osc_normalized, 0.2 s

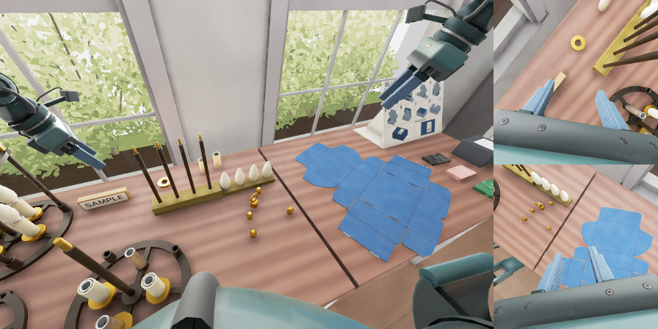R 459 -430 349, 24 34 -91, 82 -58 -1, 42. L 563 302 210, 19 -28 -94, -82 -58 0, 68. Base. Camera 112 -17 514, 74 -16 -66, -21 -98 0

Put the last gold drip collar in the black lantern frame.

[0.000, 0.000, 0.000, 0.000, 0.000, 0.000, 0.25, 0.129, -0.173, -0.202, 0.028, 0.017, 0.020, -0.23, 0.000, 0.000, 0.000]
